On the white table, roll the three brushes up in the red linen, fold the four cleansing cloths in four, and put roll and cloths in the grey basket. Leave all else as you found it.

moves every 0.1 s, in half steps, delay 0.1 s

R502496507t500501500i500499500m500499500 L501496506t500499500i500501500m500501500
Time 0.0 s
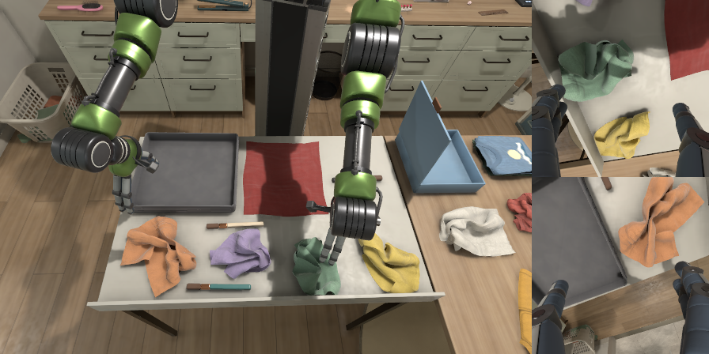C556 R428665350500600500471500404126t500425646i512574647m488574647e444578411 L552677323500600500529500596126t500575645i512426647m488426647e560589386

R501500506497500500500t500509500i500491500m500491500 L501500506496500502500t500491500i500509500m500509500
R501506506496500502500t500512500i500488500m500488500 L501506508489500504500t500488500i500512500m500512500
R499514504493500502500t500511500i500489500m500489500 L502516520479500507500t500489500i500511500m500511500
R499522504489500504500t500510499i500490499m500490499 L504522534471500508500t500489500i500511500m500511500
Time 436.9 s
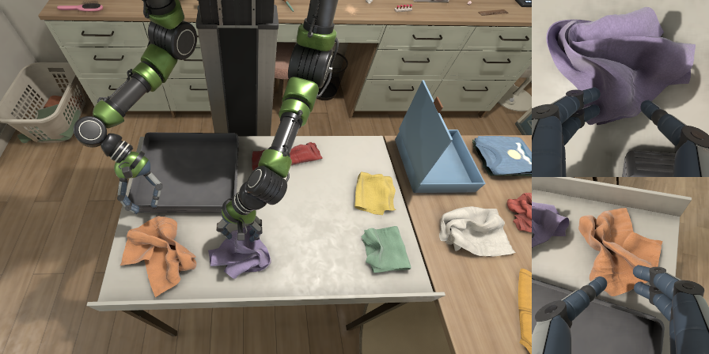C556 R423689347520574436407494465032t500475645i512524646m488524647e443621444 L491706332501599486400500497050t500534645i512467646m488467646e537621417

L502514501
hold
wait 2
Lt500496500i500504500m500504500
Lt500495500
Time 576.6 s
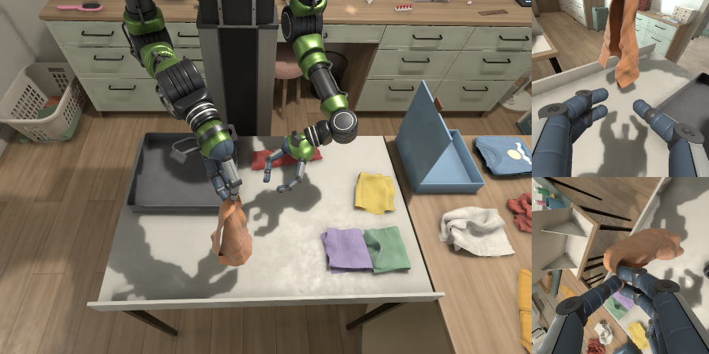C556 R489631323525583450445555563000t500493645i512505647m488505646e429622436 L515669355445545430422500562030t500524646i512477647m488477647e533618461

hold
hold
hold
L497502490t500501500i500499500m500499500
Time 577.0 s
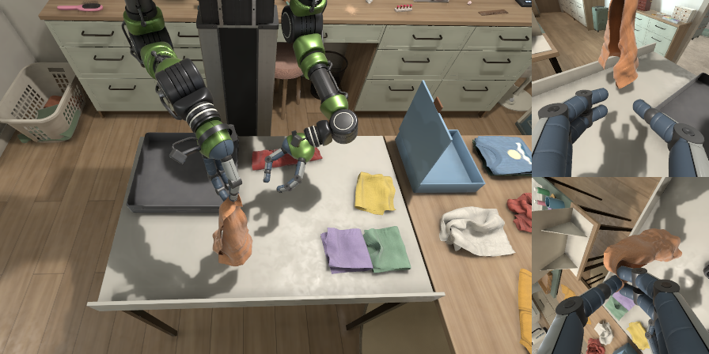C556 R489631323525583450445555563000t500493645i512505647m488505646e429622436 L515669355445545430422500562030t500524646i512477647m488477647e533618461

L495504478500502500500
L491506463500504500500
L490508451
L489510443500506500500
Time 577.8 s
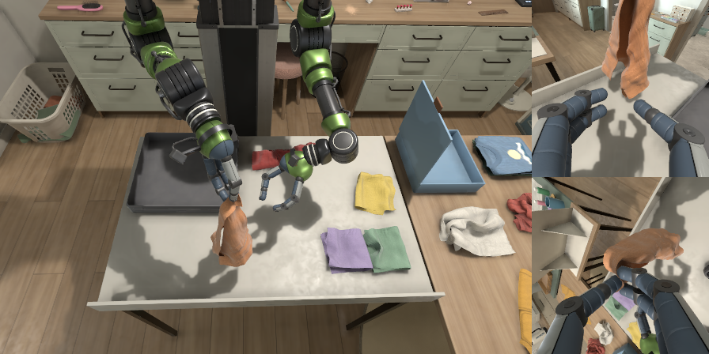C556 R489631323525583450445555563000t500493645i512505647m488505646e429622436 L512672341442545433424500565032t500525646i512476647m488476647e539621449

L488510442500506500500
L488510444
L490510448500504500500
L491508460
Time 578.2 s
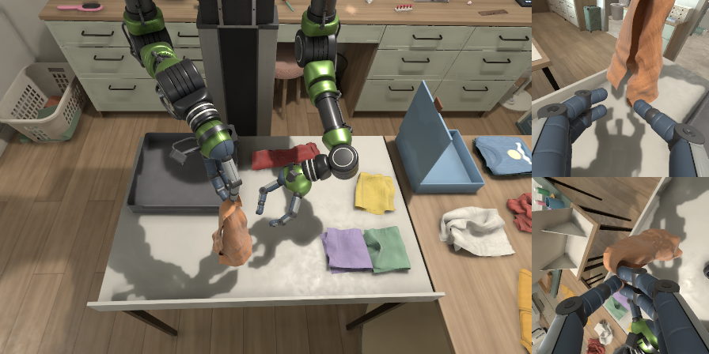C556 R489631323525583450445555563000t500493645i512505647m488505646e429622436 L510674331440545434426500568032t500525646i512476647m488476647e542622438

L494504469500502500500
L495502483
L498500493498502499500
hold
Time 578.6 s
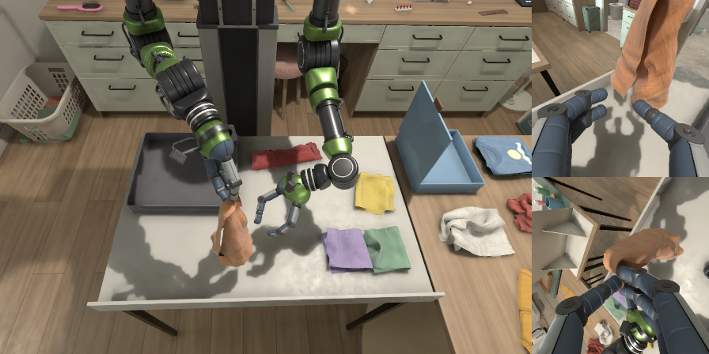C556 R489631323525583450445555563000t500493645i512505647m488505646e429622436 L509675326439545435427500568032t500525646i512476647m488476647e543623432

hold
L499498502500500500500
hold
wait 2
L500498503
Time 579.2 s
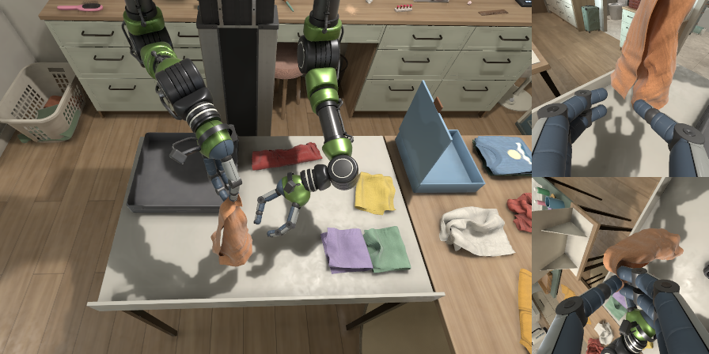C556 R489631323525583450445555563000t500493645i512505647m488505646e429622436 L509675326439545435427500569032t500525646i512476647m488476647e543623431

hold
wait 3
L497502498
L491504493
L486506486
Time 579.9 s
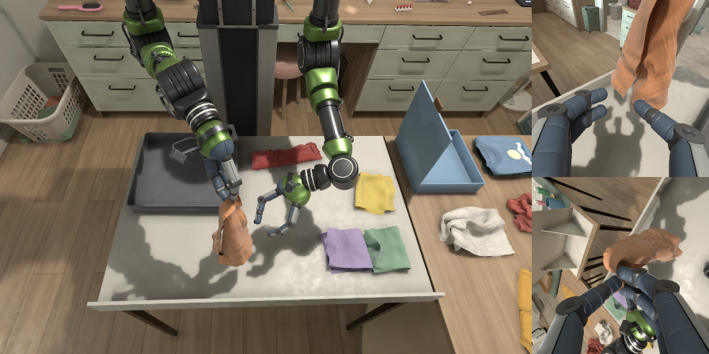C556 R489631323525583450445555563000t500493645i512505647m488505646e429622436 L509675326439545435427500569032t500525646i512476647m488476647e543623431

L481508482500498500500
L479510478
L476512479
L477510477
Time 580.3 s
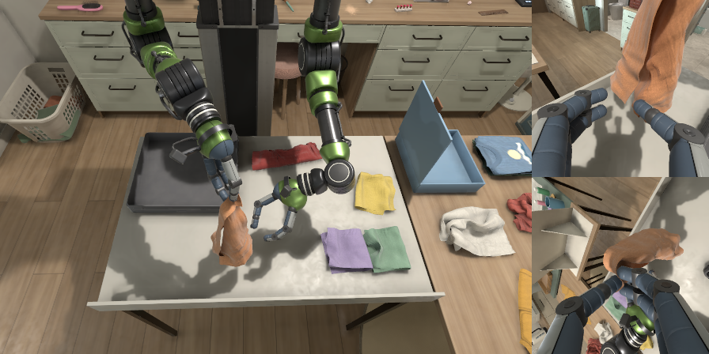C556 R489631323525583450445555563000t500493645i512505647m488505646e429622436 L506677323439545435427500568032t500525646i512476647m488476647e543622428

L477510477
L479510478500498500500
L481508479
L483506486
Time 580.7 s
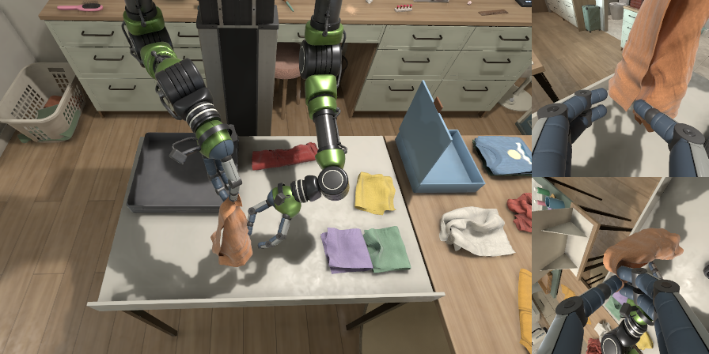C556 R489631323525583450445555563000t500493645i512505647m488505646e429622436 L503679319440545435427500568032t500525646i512476647m488476647e544622424

L489504491
L494502495
hold
hold
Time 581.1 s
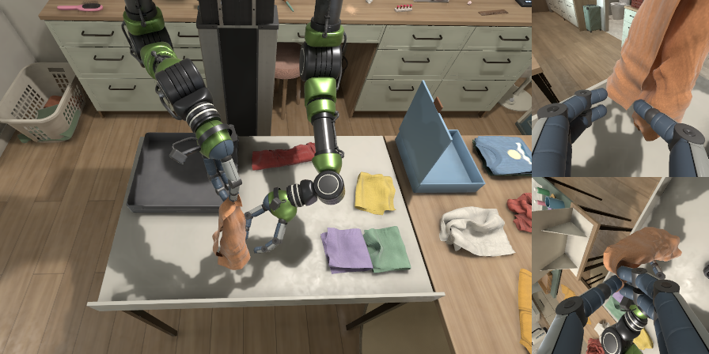C556 R489631323525583450445555563000t500493645i512505647m488505646e429622436 L501680317440545434426500567032t500525646i512476647m488476647e543622422

hold
L498500506500498500500
L497500510
L496500515500496500500
L496500515
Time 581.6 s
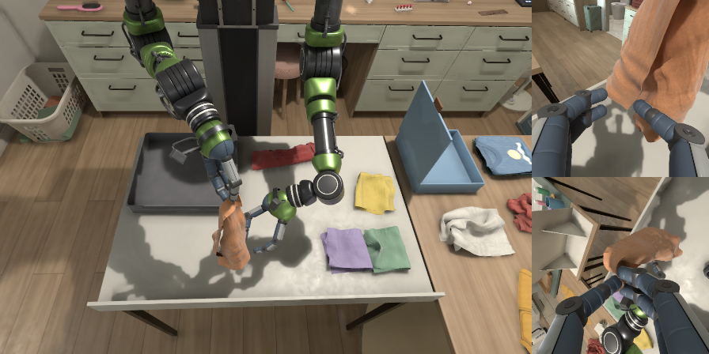C556 R489631323525583450445555563000t500493645i512505647m488505646e429622436 L500680317440546434426500567032t500525646i512476647m488476647e543622422

L496500515500496500500
L496500515500496500500
hold
hold
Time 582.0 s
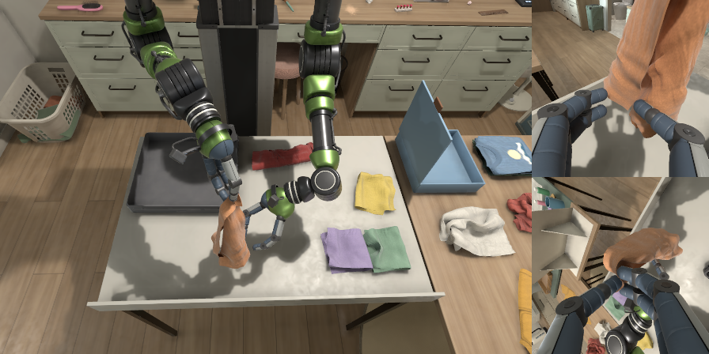C556 R489631323525583450445555563000t500493645i512505647m488505646e429622436 L500680319442546433424500565032t500525646i512476647m488476647e543622426

hold
L500500503
hold
hold
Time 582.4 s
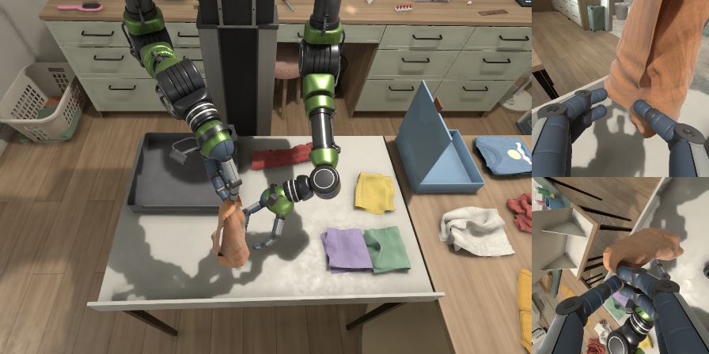C556 R489631323525583450445555563000t500493645i512505647m488505646e429622436 L500680320442546432424500565032t500525646i512476647m488476647e543622426

hold
hold
hold
hold
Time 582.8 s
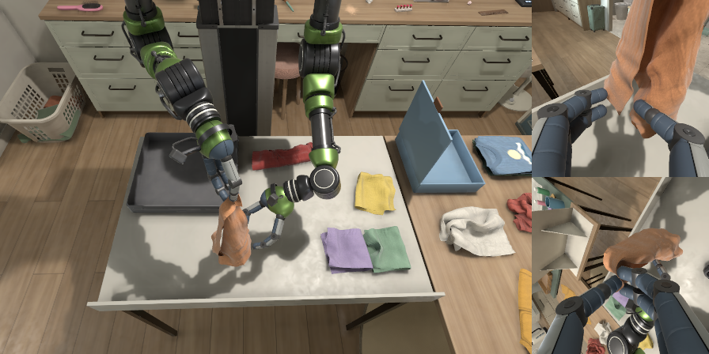C556 R489631323525583450445555563000t500493645i512505647m488505646e429622436 L500680320442546432424500565032t500525646i512476647m488476647e543622426

hold
hold
L500496500t500494500i500506500m500506500
L501496496500498500500
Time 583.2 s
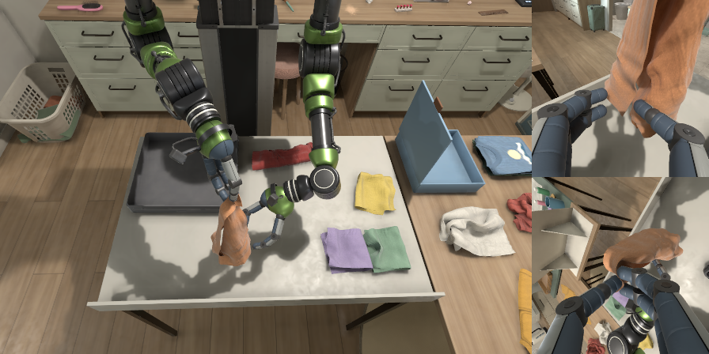C556 R489631323525583450445555563000t500493645i512505647m488505646e429622436 L500680320442546432424500565032t500525646i512476647m488476647e543622426

L501494493t500494500i500506500m500506500
L500494490t500494500i500506500m500506500
L499494492498498499500t500494500i500506500m500506500
L499494492t500494500i500506500m500506500
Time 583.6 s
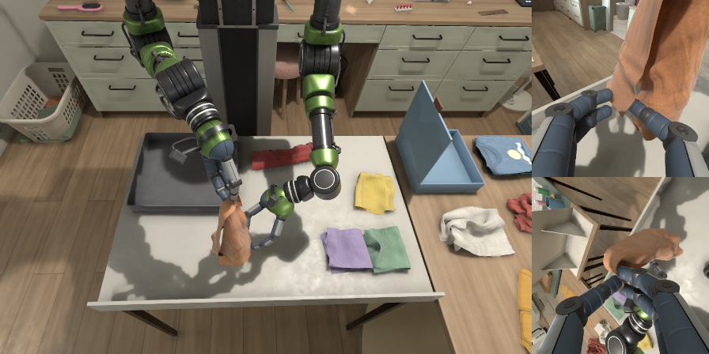C556 R489631323525583450445555563000t500493645i512505647m488505646e429622436 L500680318443546432423500564015t500516646i512484647m488485647e543622425

L501496496t500494500i500506500m500506500
L501496498499498502500t500494500i500506500m500506500
L500498500t500494500i500506500m500506500
Lt500494500i500506500m500506500
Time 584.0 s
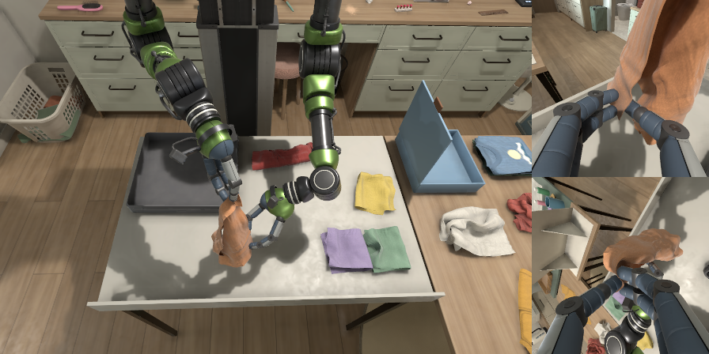C556 R489631323525583450445555563000t500493645i512505647m488505646e429622436 L500679317443545431423500563003t500510646i512490647m488490647e543622425

L499500502500500500500t500494499i500506499m500506499
Lt500494499i500507499m500507499
Lt500496498i500504498m500504498
Lt500490495i500508496m500508496
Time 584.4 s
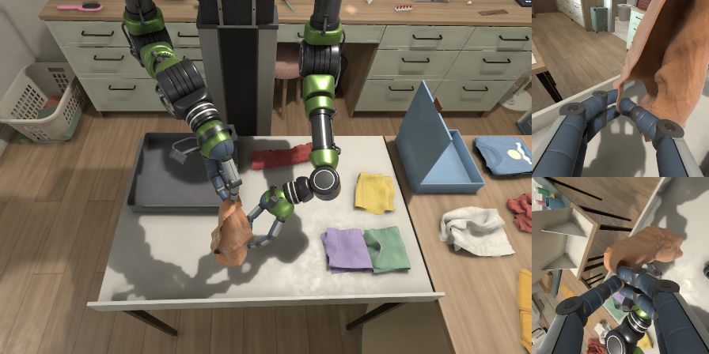C556 R489631323525583450445555563000t500493645i512505647m488505646e429622436 L500679317444545431423500563000t500507647i512494648m488494648e543622425

Lt500484492i500513494m500513494
Lt500483491i500514493m500514493
Lm500514494
hold
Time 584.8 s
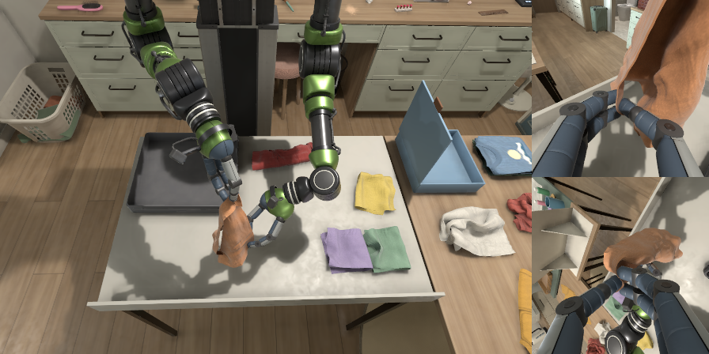C556 R489631323525583450445555563000t500493645i512505647m488505646e429622436 L500679317444545431423500563000t500505645i512494647m488495647e543622425

hold
hold
hold
hold
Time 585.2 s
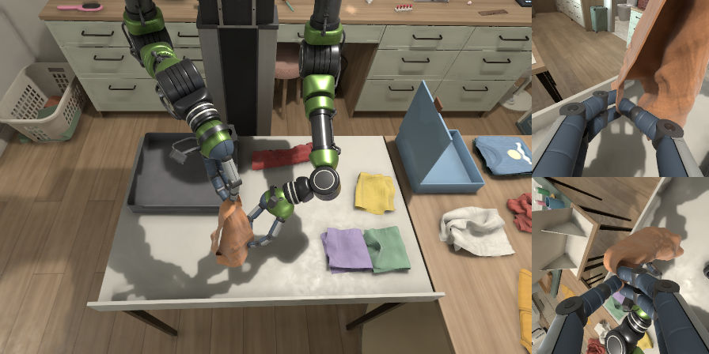C556 R489631323525583450445555563000t500493645i512505647m488505646e429622436 L500679317444545431423500563000t500505645i512494647m488496647e543622425

hold
hold
hold
hold
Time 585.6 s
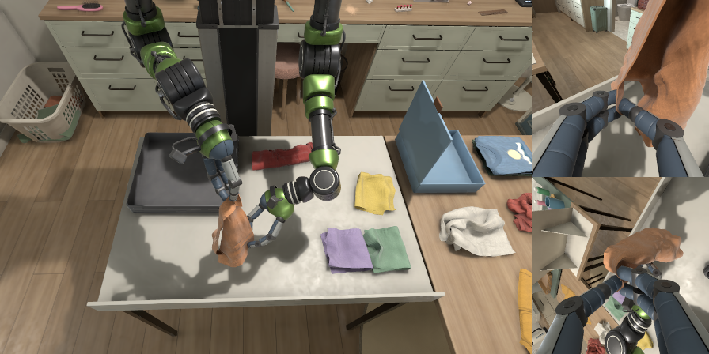C556 R489631323525583450445555563000t500493645i512505647m488505646e429622436 L500679317444545431423500563000t500505645i512494647m488496647e543622425

hold
hold
hold
hold
hold
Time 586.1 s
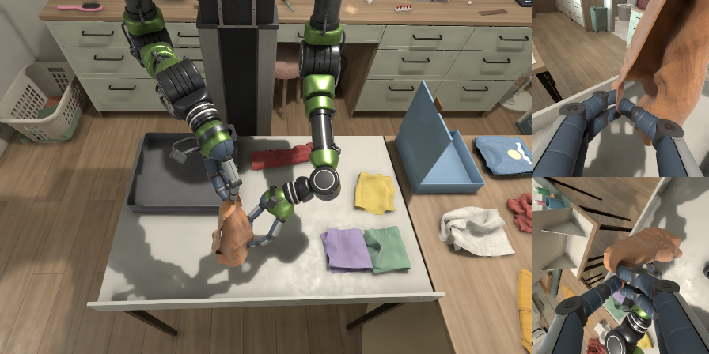C556 R489631323525583450445555563000t500493645i512505647m488505646e429622436 L500679317444545431423500563000t500505645i512494647m488496647e543622425

hold
hold
hold
R495498503 L508492503497500495500
R489498504 L515488507493500489500
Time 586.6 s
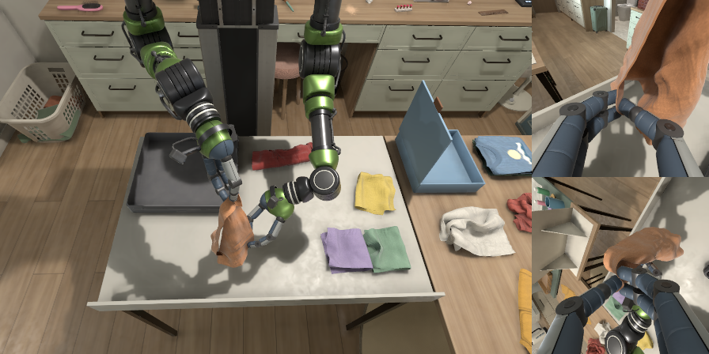C556 R489631323525583450445555563000t500493645i512505647m488505646e429622436 L500679317444545431423501563000t500505645i512494647m488496647e543622425

R482496506 L524480511488500480500
R477496510 L532474515484500475500
R476496511 L535470517482502471500
R476496511 L536468516482502471500
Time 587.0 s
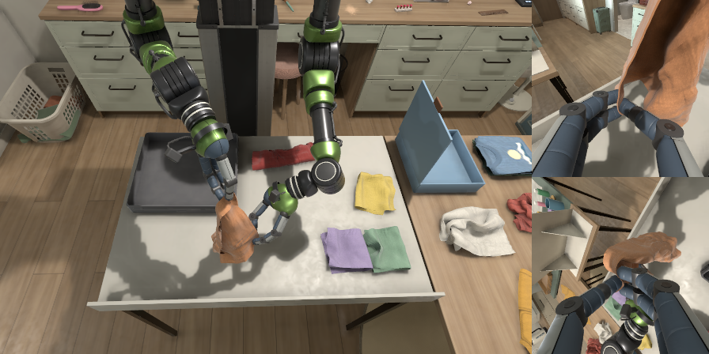C556 R487631324525583450445555563000t500493645i512505647m488505646e429622437 L504676319448546428423512563000t500505645i512495647m488496647e543622429

R478498511 L535468517482502471500
R480498509 L533470516481502469500
R481500511 L533468516482502468500
R483498512 L533468516482500468500
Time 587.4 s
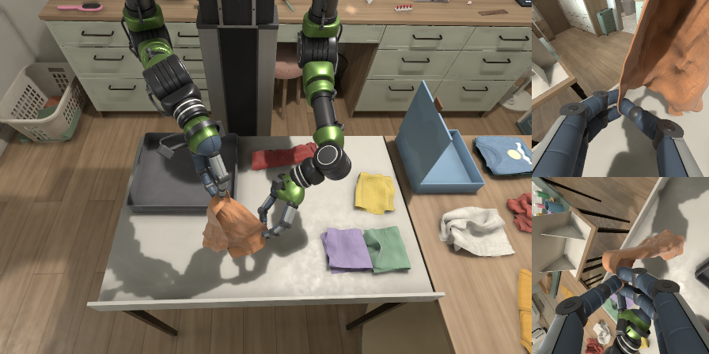C556 R483631326525583450445555563000t500493645i512505647m488505646e428622440 L510672321455547424428531562000t500505645i512495647m488496647e543623436

R484500510 L533466516484500469500
R487500510 L530466516484500469500
R490504510499498502500 L528464517485500468500
R490506510 L526464516488500467500
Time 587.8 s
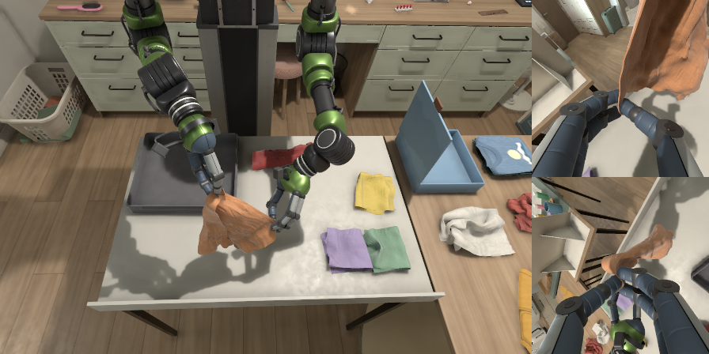C556 R481631327525583450445555563000t500493645i512505647m488505646e428622442 L515666323463547420436549558000t500505645i512495647m488496647e542622443

R491508508497498500500 L525464517489500466500
R491510508497498500500 L523464516492500465500
R493512509 L522466517492500465500
R494512511497498500500 L520466516493500467500
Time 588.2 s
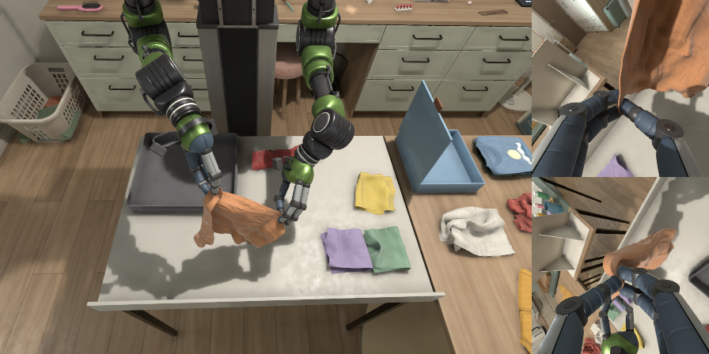C556 R479633328525582449444555562000t500493645i512505647m488505646e427621445 L520660326474549417448566555000t500505645i512495647m488496647e543621449

R497514510497496500500 L520464516493500467500i500513494
R497514510 L519464515495502465500
R500516510499496502500 L519464515495502465500
R500516510 L517464514496502463500
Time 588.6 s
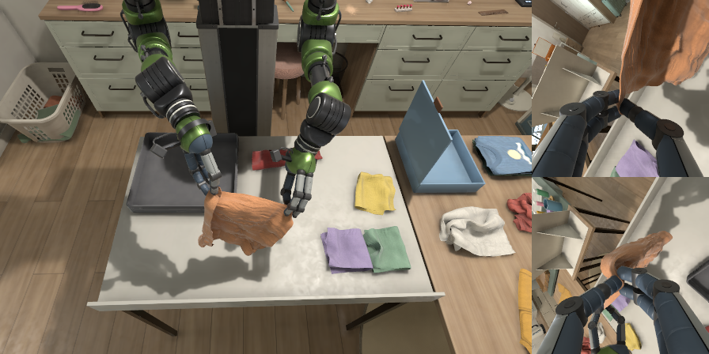C556 R479635329526582449443556560000t500493645i512505647m488505646e426621447 L523655328481550415460575553000t500505645i512495647m488496647e543621451

R500516510497496500500 L516464515496500463500
R501518511 L516466515496500463500
R501520511497496500500 L513466516497502465500
R504522511 L513466516497502465500
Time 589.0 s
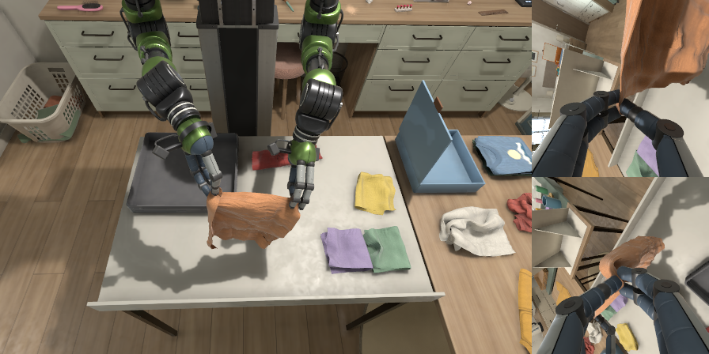C556 R479638331527581448442556558000t500493645i512505647m488505646e425620450 L526649330492551414479583551000t500505645i512495647m488496647e545620453

R505522509499496502500 L512468514499502466500
R504520508498496499500 L510470510499500469500
R504516508 L508476509500500477500
R502512507500498500500 L505482507501500483500
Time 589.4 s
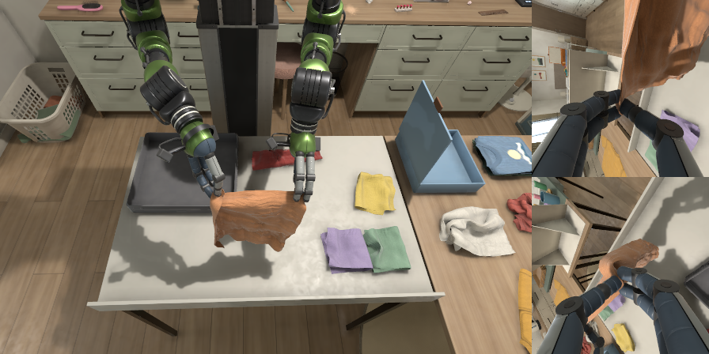C556 R480642332528581448440557557000t500493645i512505647m488505646e425620451 L528644332501551414495586551000t500505645i512496647m488496647e547620453

hold
R500502503 L502494504
hold
hold
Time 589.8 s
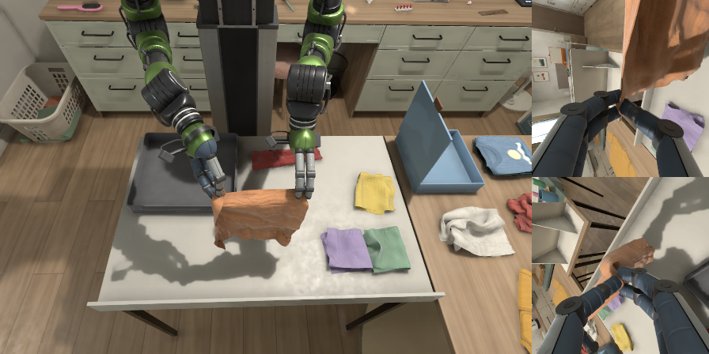C556 R480643332528581449440556557000t500493645i512505647m488505646e425620451 L529643332503552414498586551000t500505645i512496647m488496647e547621452

hold
hold
hold
hold
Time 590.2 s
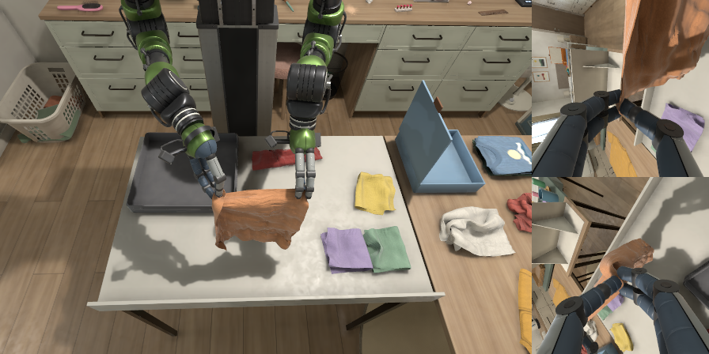C556 R480643332528581449440556557000t500493645i512505647m488505646e425620451 L529643332503552414498586552000t500505645i512496647m488496647e547621452

hold
hold
hold
hold
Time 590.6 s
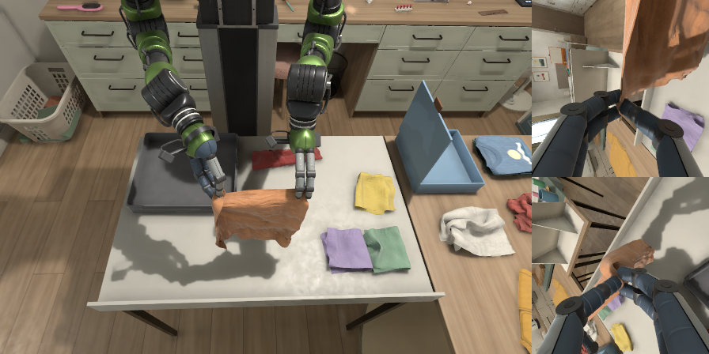C556 R480643332528581449440556557000t500493645i512505647m488505646e425620451 L529643332503552414498586552000t500505645i512496647m488496647e547621452

hold
hold
hold
hold
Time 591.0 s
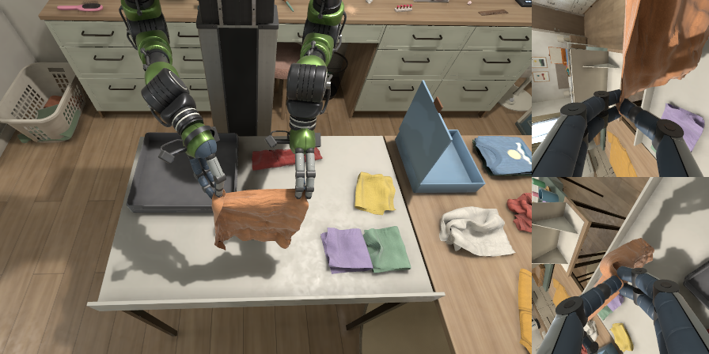C556 R480643332528581449440556557000t500493645i512505647m488505646e425620451 L529643332503552414498586552000t500505645i512496647m488496647e547621452

hold
hold
hold
hold
hold
